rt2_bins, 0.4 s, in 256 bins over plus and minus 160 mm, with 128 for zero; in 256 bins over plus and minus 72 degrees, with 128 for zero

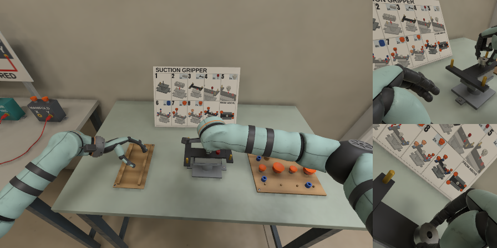R 509 -56 127, 0 1 -100, 97 -22 0, 13, tips 14 21 104, 13 57 105, 6 37 54. L 438 187 151, -26 -72 -65, -94 34 0, 55, tips 12 -6 105, 18 -73 106, 3 -73 106. Base. Camera 98 5 627, 73 4 -68, 6 -100 0

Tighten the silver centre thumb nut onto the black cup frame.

0 128 128 128 128 127 87 255 128 128 128 128 129 128 128 128 129 128 129 128 128 128 128 81 128 128 128 128 128 128 128 128 128 128 128 128
